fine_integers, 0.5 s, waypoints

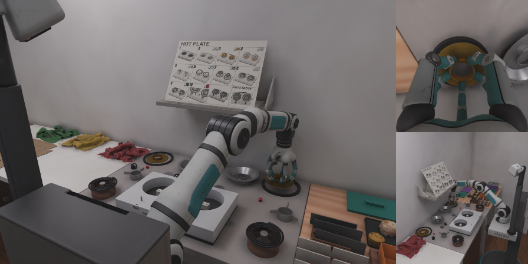R 738 -166 54, 4 2 -100, 88 47 4, 49, tips 0 -31 147, 30 -9 147, 19 28 147, -20 27 147, -32 -10 146. Base. Camera -304 -311 609, 84 43 -33, 45 -89 -1
73781,-16604,5412,16075,26767,595,4906,0,-3056,14692,2972,-939,14678,1895,2768,14662,-1957,2717,14670,-3167,-1005,14618,0,0,0

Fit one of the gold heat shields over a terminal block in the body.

58352,-7704,9832,19398,24693,1427,3423,0,-2126,14301,1730,-518,14150,1227,1708,14211,-1189,1669,14196,-2189,-728,14280,-19,-22,-4
